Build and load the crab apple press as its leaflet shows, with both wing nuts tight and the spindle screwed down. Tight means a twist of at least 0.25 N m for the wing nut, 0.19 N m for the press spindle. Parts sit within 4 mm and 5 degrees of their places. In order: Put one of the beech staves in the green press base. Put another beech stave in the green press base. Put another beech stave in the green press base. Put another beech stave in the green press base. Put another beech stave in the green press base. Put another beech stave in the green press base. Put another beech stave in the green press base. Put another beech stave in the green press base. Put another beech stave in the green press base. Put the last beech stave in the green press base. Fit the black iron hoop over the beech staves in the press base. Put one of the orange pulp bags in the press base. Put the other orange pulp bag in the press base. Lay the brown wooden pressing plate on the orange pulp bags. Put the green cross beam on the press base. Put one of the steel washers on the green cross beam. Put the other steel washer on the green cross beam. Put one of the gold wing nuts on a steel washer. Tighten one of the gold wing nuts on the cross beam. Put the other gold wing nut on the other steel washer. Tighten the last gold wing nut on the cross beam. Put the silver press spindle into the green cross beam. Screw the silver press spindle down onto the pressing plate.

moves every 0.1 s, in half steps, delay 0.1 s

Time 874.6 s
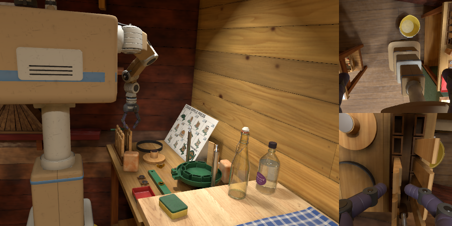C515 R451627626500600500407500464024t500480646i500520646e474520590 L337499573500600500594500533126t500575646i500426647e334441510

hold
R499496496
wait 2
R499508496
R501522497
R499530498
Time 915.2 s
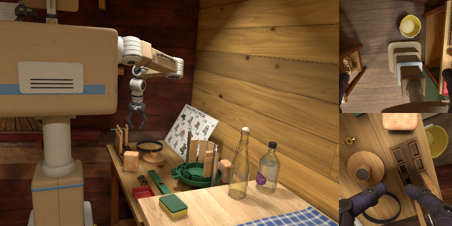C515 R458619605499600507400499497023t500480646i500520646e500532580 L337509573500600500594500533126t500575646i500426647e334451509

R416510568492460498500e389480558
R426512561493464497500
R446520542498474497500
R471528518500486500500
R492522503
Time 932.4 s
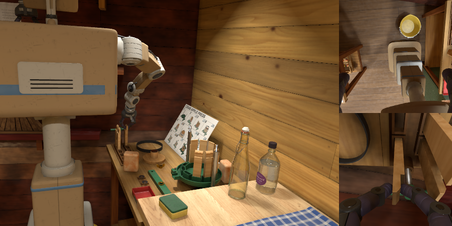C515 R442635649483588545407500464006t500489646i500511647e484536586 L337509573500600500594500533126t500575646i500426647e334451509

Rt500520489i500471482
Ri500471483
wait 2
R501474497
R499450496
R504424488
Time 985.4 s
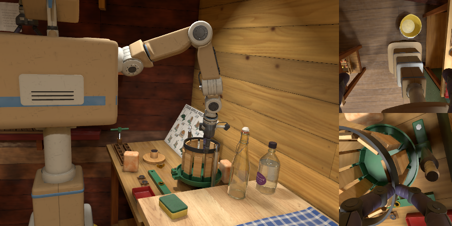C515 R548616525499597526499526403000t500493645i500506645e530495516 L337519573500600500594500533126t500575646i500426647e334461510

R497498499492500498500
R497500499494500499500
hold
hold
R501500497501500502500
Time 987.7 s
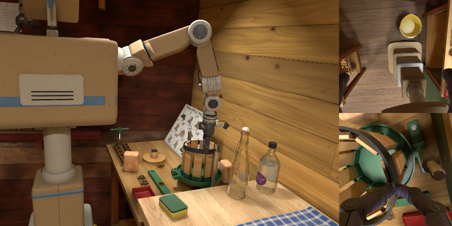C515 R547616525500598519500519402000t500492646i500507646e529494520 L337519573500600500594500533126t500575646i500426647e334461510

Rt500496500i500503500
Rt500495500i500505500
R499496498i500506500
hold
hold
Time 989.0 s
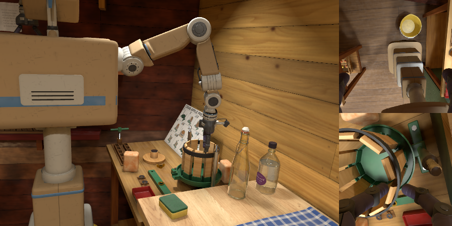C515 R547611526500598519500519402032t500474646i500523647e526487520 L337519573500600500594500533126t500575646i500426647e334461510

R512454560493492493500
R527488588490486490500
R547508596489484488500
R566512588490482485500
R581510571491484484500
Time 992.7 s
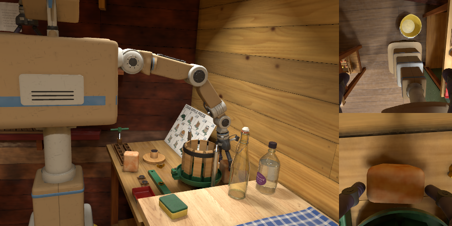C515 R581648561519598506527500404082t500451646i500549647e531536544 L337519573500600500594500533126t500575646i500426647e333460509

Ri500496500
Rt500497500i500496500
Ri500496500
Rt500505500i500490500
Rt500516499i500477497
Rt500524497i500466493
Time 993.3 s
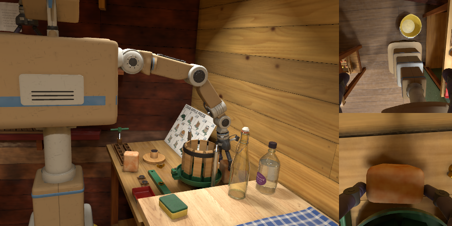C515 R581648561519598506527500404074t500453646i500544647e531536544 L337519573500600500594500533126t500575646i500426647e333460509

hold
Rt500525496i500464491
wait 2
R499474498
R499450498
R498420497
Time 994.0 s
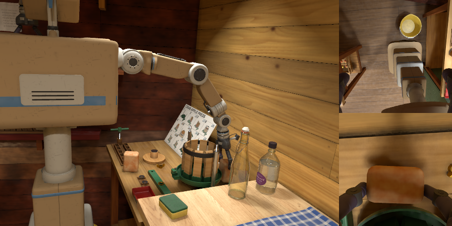C515 R581644561519598506527500404071t500455646i500543647e531531544 L337519573500600500594500533126t500575646i500426647e333460509

R498396497
R498378497
R497374495501504502500
R488376489499514503500
R478378486498528501500e473400482
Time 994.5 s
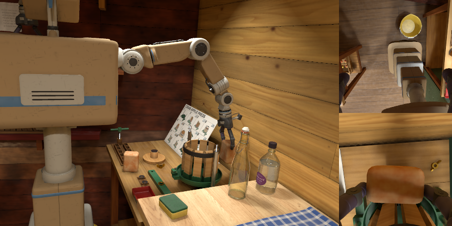C515 R580614561520598505522501403071t500455646i500543647e528503543 L337519573500600500594500533126t500575646i500426647e333460509

R461382479498548501500e467402477
R444392468501568502500e460408477
R431404460501586502500
R423420456499596503500
R419434454498602501500
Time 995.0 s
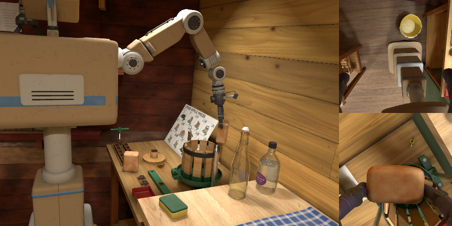C515 R565588552519598493458501409071t500455646i500543647e517478536 L336519573500600500594500533126t500575646i500426647e333460509

R422452457498600501500
R430488459499592503500
R441522463499578503500
R462538477497550502500
R484536491498520501500
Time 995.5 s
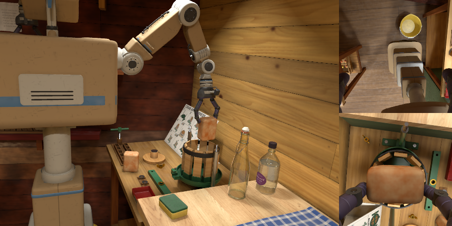C515 R548588543508598482408501461071t500455646i500543647e516475530 L337519573500600500594500533126t500575646i500426647e334461509

R494524495
R497506495
R497496495500500500500
hold
hold
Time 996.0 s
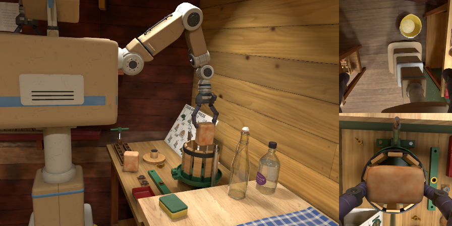C515 R547592543507598482407500464071t500455646i500543647e518477531 L336519573500600500594500533126t500575646i500426647e333460509

hold
hold
hold
R497510499496500498500
R497528502492500496500
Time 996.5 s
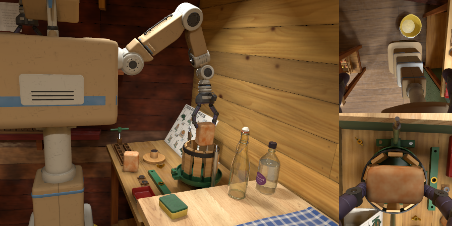C515 R547593543508598481407500464071t500455646i500543647e518478532 L337519573500600500594500533126t500575646i500426647e333460509

R498542504
R498550504
R497554499499500498500
R496556498
R496560498
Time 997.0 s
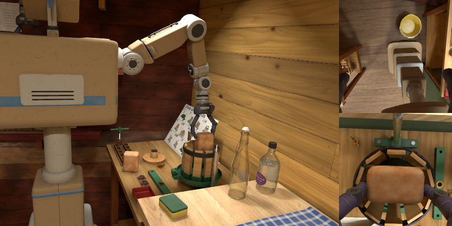C515 R547608544509597477407500464071t500455646i500543647e525490539 L337519573500600500594500533126t500575646i500426647e333460509

R498562497
R499562496
R499558496
R500550493
R499540491
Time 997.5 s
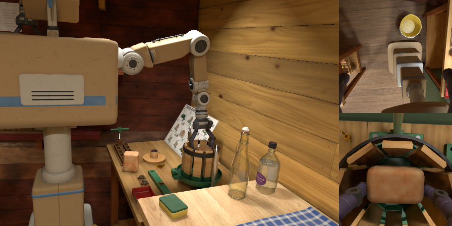C515 R547626544509597477407500464071t500455646i500543647e529505542 L337519573500600500594500533126t500575646i500426647e333460509

R500528493
R499518496
R499514496
R499510496
R498504497
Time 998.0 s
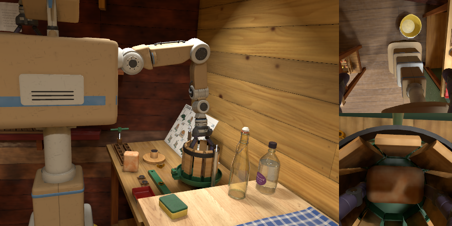C515 R548633543509597477407500464071t500455646i500543647e531511544 L337519573500600500594500533126t500575646i500426647e333460509

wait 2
Rt500512499i500481498
Rt500501500i500500501
R499496498t500498500i500502500
Rt500496500i500504500
R498498497t500494500i500506500
Ri500506500
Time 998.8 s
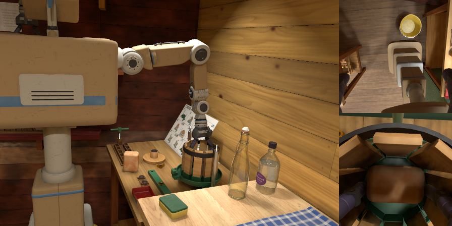C515 R548633543509597477407501464081t500450646i500548647e531511544 L337519573500600500594500533126t500575646i500426647e333460509

Rt500498500i500503500
Ri500501499
hold
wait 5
R501486497
R501470497
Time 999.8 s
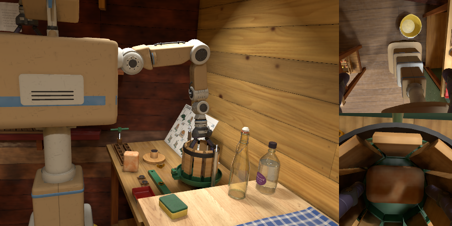C515 R548632543509597477407501464086t500448646i500551646e530511543 L337519573500600500594500533126t500575646i500426647e333460509

R498448497
R498430497
R498430497
R498440497
R499462498
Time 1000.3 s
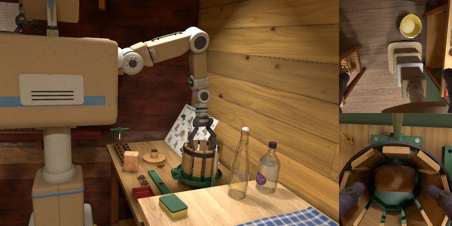C515 R548617543510597478407501464086t500448646i500551646e527496541 L336519573500600500594500533126t500575646i500426647e333460509

R499482498
hold
hold
hold
R499494496 L497494495
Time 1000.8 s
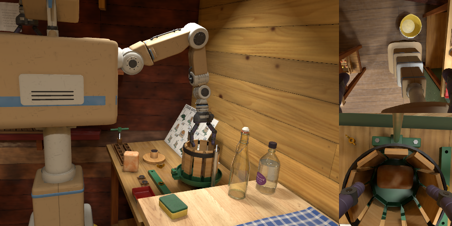C515 R548615543509597477407501464086t500448646i500551646e527495540 L337519573500600500594500533126t500575646i500426647e334460509

R499480496e499486503 L497480495e504486502
R498464497e501468504 L499464496e504468502
R499450498e499456503 L499452496e505458504
R499444498e497452502 L498446497e509460506
R498446497e497452502 L498448497e509460506
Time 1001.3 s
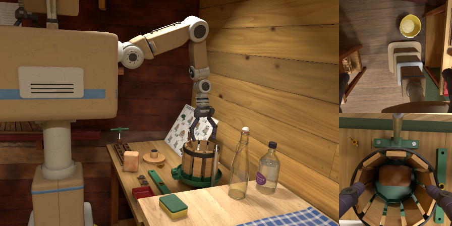C515 R548605543509597477407501464086t500448646i500551646e526485540 L337509573500600500594500533126t500575646i500426647e334452509

R498454497e499458503 L498454497e505460504
R501456497e501460502 L498456497e502460503
R501462497e502466503 L498462497e498458501
R498474497e503478505 L498476494e495468503
Le498486504
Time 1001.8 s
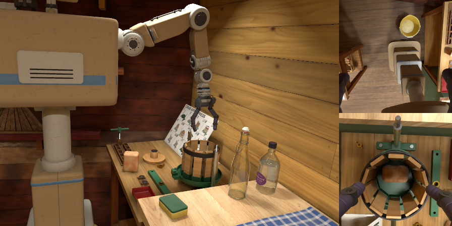C515 R548595543509597477407501464086t500448646i500551646e526475541 L337499573500600500594500533126t500575646i500426647e334441509

hold
hold
hold
hold
R482504498504484502500
R460514501507468503500 L498498497
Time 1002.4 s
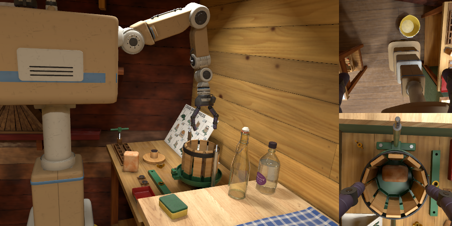C515 R547595543510597478407501462086t500448646i500551646e526475541 L337499573500600500594500533126t500575646i500426647e333441509

R435524504511448505500
R415530508514432510500
R399536509515420514500
R395540510511414516500
R394542513510412518500
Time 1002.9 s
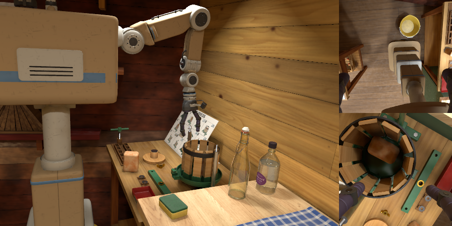C515 R527604546509599494444500417086t500448646i500551646e528480542 L336499573500600500594500533126t500575646i500426647e334441509

R395542517506410520500
R395542524503408522500
R398542529500410522500
R401542537498410521500
R400542542494408519500
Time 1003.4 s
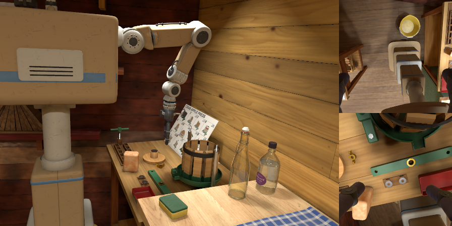C515 R498617553492600498525500403086t500448646i500551646e531501546 L337499573500600500594500533126t500575646i500426647e334441510

R408542549490410517500
R407544555486410515500
R408542561485410513500e420640568
R408540564482412510500e386616591
R415540559483418504500e364574606
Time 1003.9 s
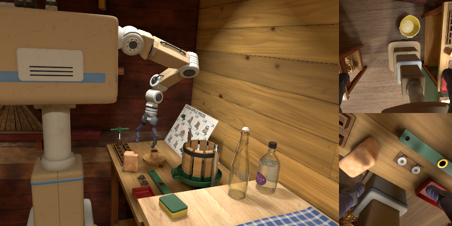C515 R473629567487596476589501454086t500448646i500551646e515535560 L337499573500600500594500533126t500575646i500426647e334441509

R423540554484426501500e353540604
R453538538492452498500e387516571
R480534516499476498500e431506538
R497520502502492499500e470504513
R502506499
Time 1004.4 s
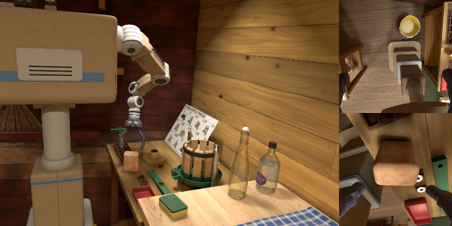C515 R459640577499593462600501500086t500448646i500551646e491541576 L336499573500600500594500533126t500575646i500426647e334440509

hold
hold
hold
hold
R499512496
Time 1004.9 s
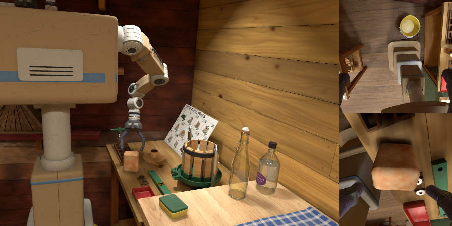C515 R460640578500593463600500499086t500448646i500551646e490541576 L336499573500600500594500533126t500575646i500426647e334441509

R498528494
R498534494500500500500
R501532497
R499518498
hold
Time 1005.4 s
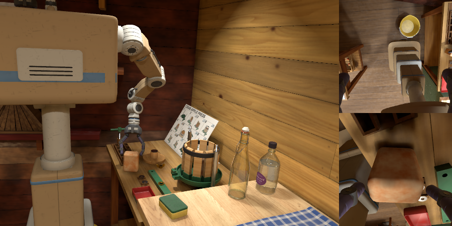C515 R460648577500593462600500499086t500448646i500551646e485545575 L337499573500600500594500533126t500575646i500426647e334441509

hold
hold
Rt500505500i500494500
hold
Ri500494500
Rt500502500i500494500
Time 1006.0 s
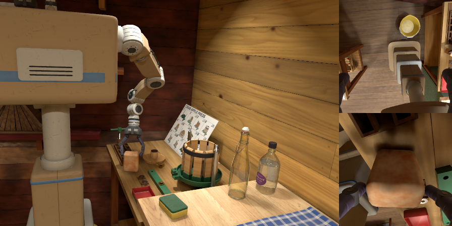C515 R460648577500593463600500499077t500453646i500546646e486545575 L337499573500600500594500533126t500575646i500426647e334441509

Ri500499500
Rt500498500i500498500
Rt500507500i500486499
Rt500516498i500473496
Rt500523497i500465493
hold
Rt500524496i500463491
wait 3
R498476497
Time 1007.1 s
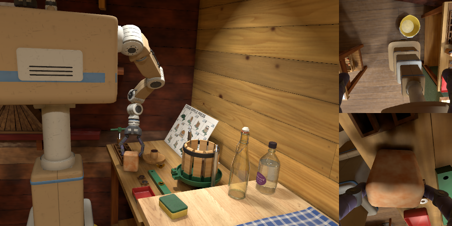C515 R460648577500593463600500500071t500455646i500543646e486545575 L337499573500600500594500533126t500575646i500426647e334441509

R498450497
R499420498
R502396499e539434521
R504380499500504500500e542416525
R510376498497510499500e544424511
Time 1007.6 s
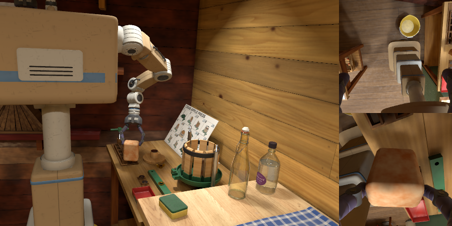C515 R460627578499593464600500499071t500455646i500543646e496532578 L337499573500600500594500533126t500575646i500426647e334441509

R528376498497524499500e561434487
R550388502497542499500e575438468
R578412504497566499500e592440439
R600438504497586502500e598444410
R613450495498598501500e594440391
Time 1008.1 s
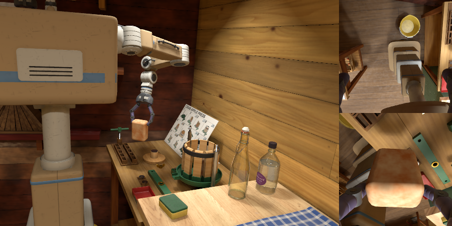C515 R476602579482593468588501452071t500455646i500543646e519515564 L337499573500600500594500533126t500575646i500426647e334441509

R616454481497602499500
R611456467498604501500
R606456460500602500500e545432362
R607454450499604498500e526438358
R602456444500602500500e506450362
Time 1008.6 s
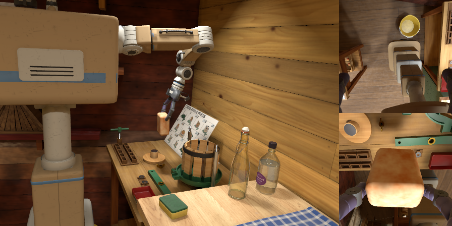C515 R506591572463593496511500401071t500455646i500543646e535496528 L337499573500600500594500533126t500575646i500426647e333441509

R604456440500602500500e493460361
R600458440500598500500e481478372
R599460439500602500500
R594470439500598500500
R583502447500586500500
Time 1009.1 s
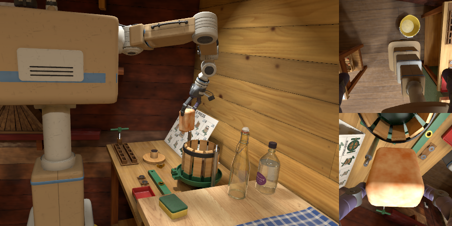C515 R534582557475593528425500434071t500455646i500543646e529489493 L337499573500600500594500533126t500575646i500426647e334441510

R565536457499568498500
R539548475499542498500
R516542489499518498500
R502524496
hold
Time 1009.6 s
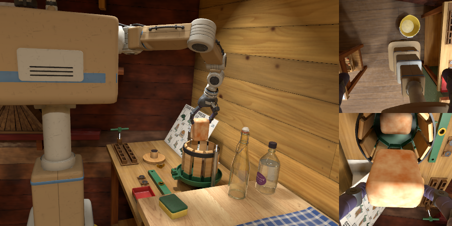C515 R544592551486593534407499464071t500455646i500543646e528497487 L337499573500600500594500533126t500575646i500426647e334441510

R498496497
hold
hold
hold
R499510496504500499500
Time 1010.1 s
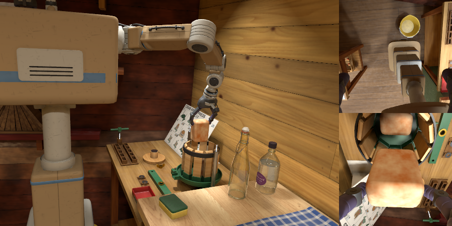C515 R544592551487593534407500464071t500455646i500543646e528497487 L337499573500600500594500533126t500575646i500426647e334441510

R501526494507500503500
R501538497507500503500e503540501
R499544498
R497550499
R499554498
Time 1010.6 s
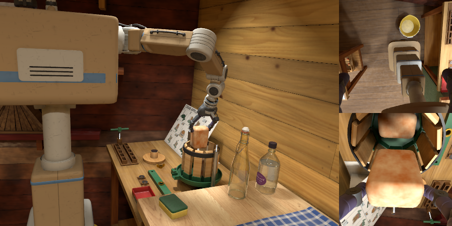C515 R544604552485591538407500463071t500455646i500543646e529506488 L337499573500600500594500533126t500575646i500426647e334441510

R498556497
R500558493
R500556493
R500550493
R499544496
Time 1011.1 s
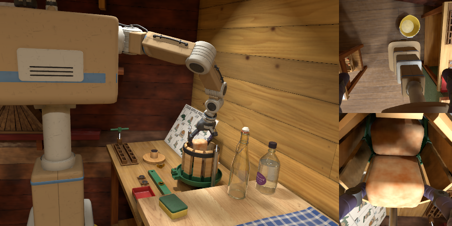C515 R544621551485591538407500463071t500455646i500543646e529517492 L337499573500600500594500533126t500575646i500426647e334441510

R499534496
R499528498
R497522499
R497520499
R497516499
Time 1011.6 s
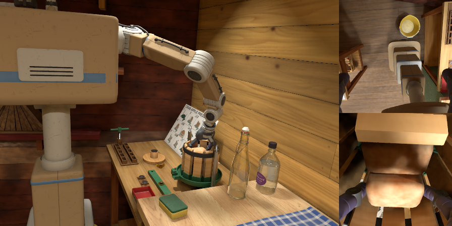C515 R544630551485591538407500463071t500455646i500543646e529524496 L337499573500600500594500533126t500575646i500426647e334441510

R497512499e495522506
R499508498
R498502497
hold
hold
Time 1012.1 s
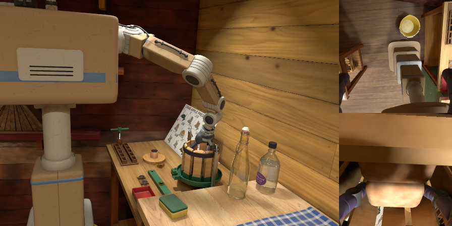C515 R544633552485592538407500463072t500454646i500543646e528527496 L337499573500600500594500533126t500575646i500426647e333441510

hold
R498498497t500512499i500481498
Rt500499500i500500501
Rt500498500i500502500
R501498497t500497500i500504500
Rt500496500i500506500
Ri500506500
Rt500499500i500503500
hold
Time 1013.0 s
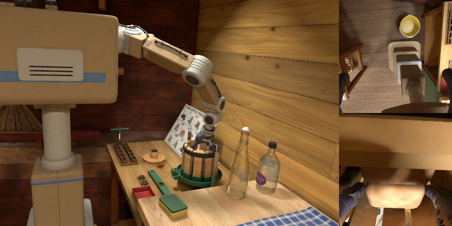C515 R544633552485592538407500463085t500449646i500550647e528527497 L337499573500600500594500533126t500575646i500426647e334441510

hold
R498496497
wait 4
R499484498
R499464498
R498438497
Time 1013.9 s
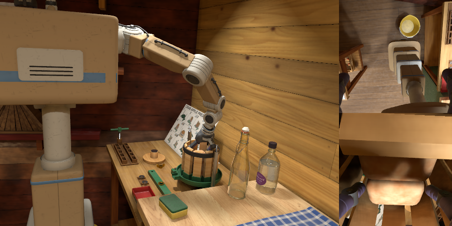C515 R544630552486592537407500464084t500449646i500550647e528525495 L337499573500600500594500533126t500575646i500426647e334441510

R498410497
R491392497500494500500
R477384499497484499500
R448408502492462496500e507424503
R410454507486436490500e513448537
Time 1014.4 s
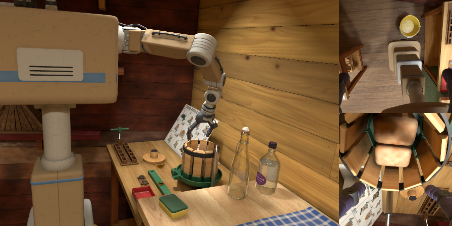C515 R539605551483593532413501452084t500449646i500550647e530504490 L336499573500600500594500533126t500575646i500426647e334441510

R389496519483416485500e525476575
R386520533482408481500e532496612
R395532549484404477500e528514646
R404536565487400475500e514522675
R417536580493402473500e490530682
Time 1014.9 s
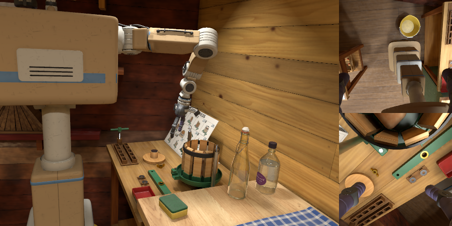C515 R511610562488599503480501402084t500449646i500550647e536504522 L337499573500600500594500533126t500575646i500426647e334441510

R429536591501408473500
R440534600506408474500
R451534597510414476500
R455536604514416478500
R461538602515418480500
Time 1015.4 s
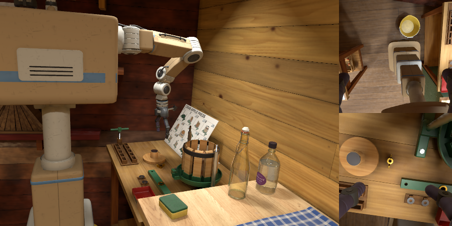C515 R497621589509599507560501420084t500449646i500550647e522512561 L336499573500600500594500533126t500575646i500426647e334441509

R464550598517420483500
R467566586519430489500
R474582567517444493500
R483592546514462495500
R493582525510478498500
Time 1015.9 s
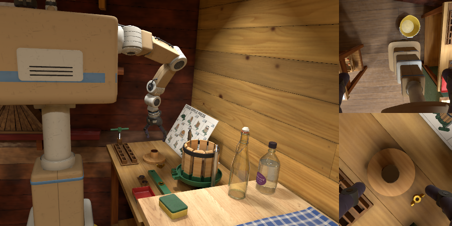C515 R489642611510596525594499467084t500449646i500550647e505526575 L337499573500600500594500533126t500575646i500426647e334441509

R497560509507490500500
R500538500
R501516497
hold
hold
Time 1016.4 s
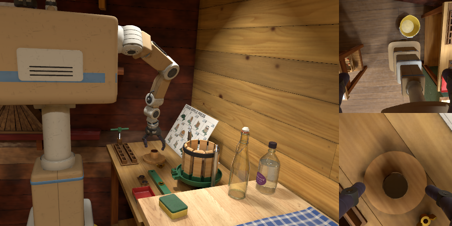C515 R488651613509595529596500471084t500449646i500550647e500533575 L337499573500600500594500533126t500575646i500426647e334441509

R501496497
hold
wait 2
R501514497t500507500i500494500
R501530497t500513500i500488500
R499538498i500488500
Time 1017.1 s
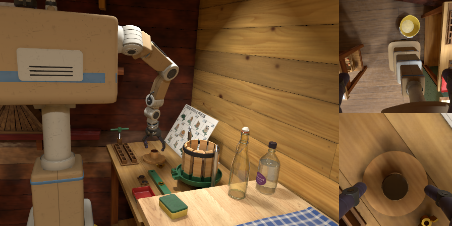C515 R489655613508595529596500471072t500456646i500545647e498536575 L337499573500600500594500533126t500575646i500426647e334441509

R498534497500500500500i500495500
R498520497t500503500i500495500
Rt500505500i500491499
Rt500501500i500497500
R501494497500500500500
